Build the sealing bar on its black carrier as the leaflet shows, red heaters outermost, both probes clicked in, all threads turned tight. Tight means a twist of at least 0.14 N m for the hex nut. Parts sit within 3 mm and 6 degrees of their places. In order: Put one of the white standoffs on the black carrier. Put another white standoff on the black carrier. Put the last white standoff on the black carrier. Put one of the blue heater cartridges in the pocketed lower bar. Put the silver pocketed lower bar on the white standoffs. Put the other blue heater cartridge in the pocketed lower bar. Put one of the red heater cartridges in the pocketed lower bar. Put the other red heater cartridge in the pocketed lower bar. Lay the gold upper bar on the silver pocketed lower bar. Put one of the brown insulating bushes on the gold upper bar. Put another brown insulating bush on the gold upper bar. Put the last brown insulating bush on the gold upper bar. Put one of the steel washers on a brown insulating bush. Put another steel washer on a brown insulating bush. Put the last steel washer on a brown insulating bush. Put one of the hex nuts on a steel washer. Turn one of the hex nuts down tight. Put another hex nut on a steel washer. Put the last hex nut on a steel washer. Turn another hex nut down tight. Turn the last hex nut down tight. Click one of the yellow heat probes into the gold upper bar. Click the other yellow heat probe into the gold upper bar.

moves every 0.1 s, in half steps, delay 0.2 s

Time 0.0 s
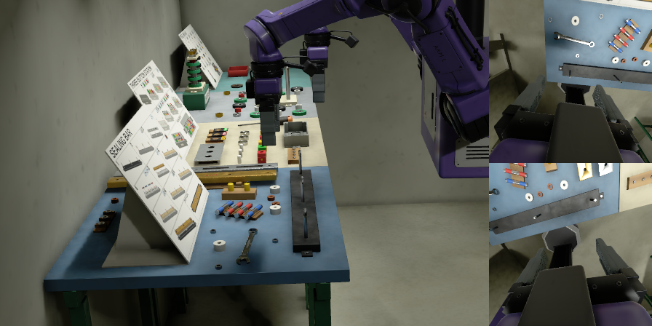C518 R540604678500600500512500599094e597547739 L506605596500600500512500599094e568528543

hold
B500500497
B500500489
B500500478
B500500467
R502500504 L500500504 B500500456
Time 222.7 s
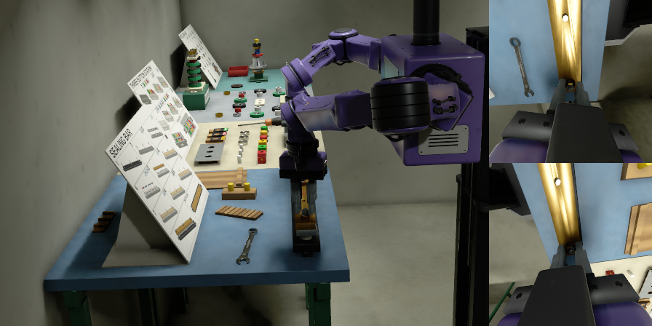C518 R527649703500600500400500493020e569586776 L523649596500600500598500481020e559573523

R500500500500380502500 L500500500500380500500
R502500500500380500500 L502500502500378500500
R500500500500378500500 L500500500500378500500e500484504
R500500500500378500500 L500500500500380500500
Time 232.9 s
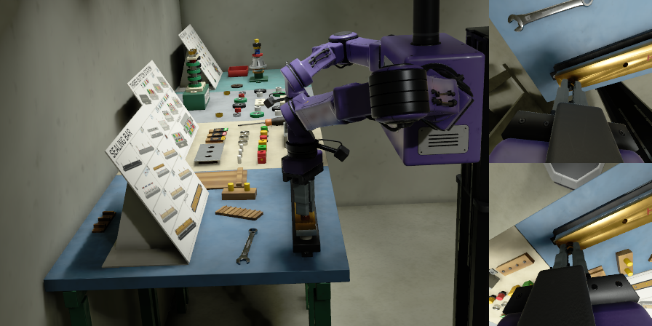C518 R527649703500600500459500409012e569589776 L523649596500600500563500577012e558569524

R500500500500620500500 L500500502502620500500
R500500500500622500500e498498500 L500500502502620500500
R500500500500622500500 L500500502500622500500
R500500500500620500500 L500500502500622500500
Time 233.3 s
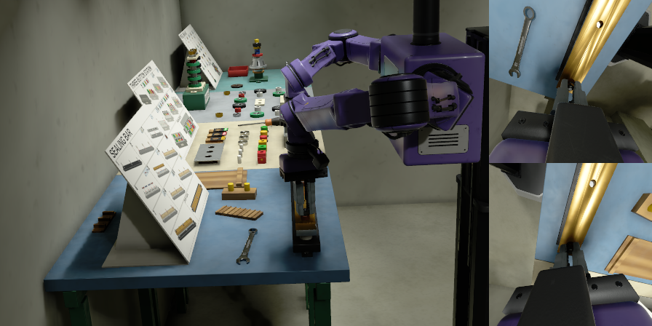C518 R527649703500600500403500476012e569587776 L523649596500600500600500499012e558573523

R500500500500620500500 L500500500500620500500e500516498
R498500500500620500500 L500500500500620500500
R498500500500622500500e498496500 L500500500500620500500
R498500500500622500500 L500500500500622500500
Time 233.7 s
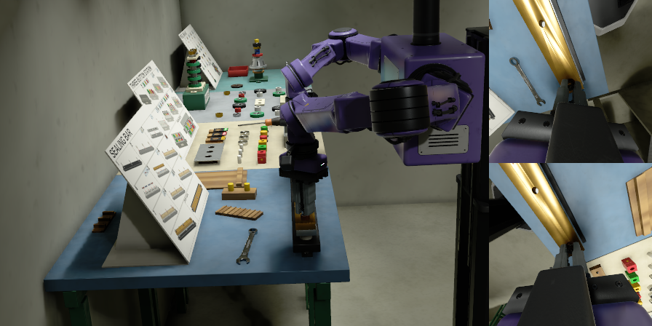C518 R528649703500600500415500553012e569585776 L523649596500600499568500427012e558576522

R498500500500622500500 L500500502500620500500
R498500500500620502500 L500500500500620500500e502514498
R498500500500620502500 L500500500500620498500
R498500500500620502500e500498500 L500500500500622498500
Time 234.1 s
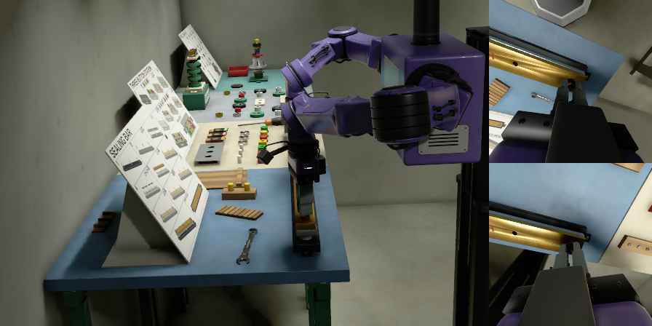C518 R528649703500600500480500598012e569584776 L523649596500600499495499400012e559578522

R498500500500622500500 L500500500500620500500
R498500500500622500500 L500500500500620500500
R498500500500598500500 L500500500500596500500
R498500500500554500500 L500500500500554500500
